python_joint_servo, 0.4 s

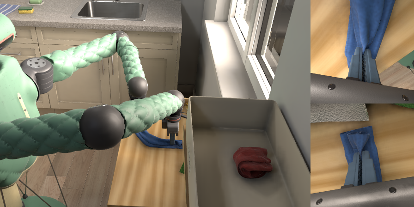R joints 110 -3 -114 90 -70 65 71, 679 285 24, 3 1 -100, 25 -97 0, 3. L joints 80 76 -82 139 87 -91 19, 502 337 24, 0 0 -100, -69 -72 0, 3. Torso joints 463. Camera 897 -750 933, -23 79 -56, 96 29 3
right.servo_j([1.925, -0.054, -1.991, 1.566, -1.225, 1.142, 1.232])
right.gripper.move(0.003)
left.servo_j([1.401, 1.329, -1.426, 2.429, 1.521, -1.593, 0.334])
left.gripper.move(0.003)
torso.move(0.463)

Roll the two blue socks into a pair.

right.servo_j([1.922, -0.056, -1.992, 1.564, -1.224, 1.143, 1.231])
right.gripper.move(0.056)
left.servo_j([1.397, 1.330, -1.427, 2.429, 1.519, -1.589, 0.333])
left.gripper.move(0.056)
